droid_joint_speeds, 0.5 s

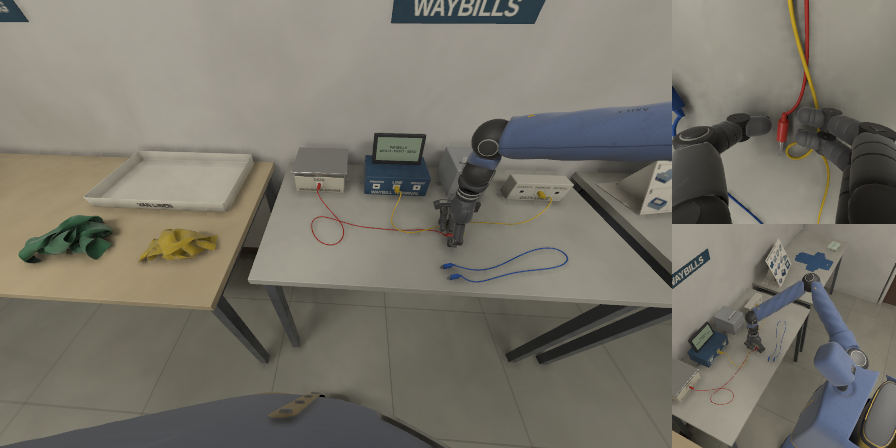R joints 106 39 -121 107 -68 5 151, 737 -246 5, 0 -3 -100, 100 9 -1, 28, tips 0 -26 159, 15 24 160, -15 25 160. Torso joints 623. Base. Camera 135 12 638, 66 16 -73, 22 -97 -1

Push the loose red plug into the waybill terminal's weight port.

[-0.01, 0.00, -0.01, -0.01, 0.01, -0.01, -0.01, 0.86, 0.000, 0.011, 0.000, 0.000, -0.009, 0.000, 0.000, -0.010, 0.000, 0.000, 0.000, 0.000, 0.000]
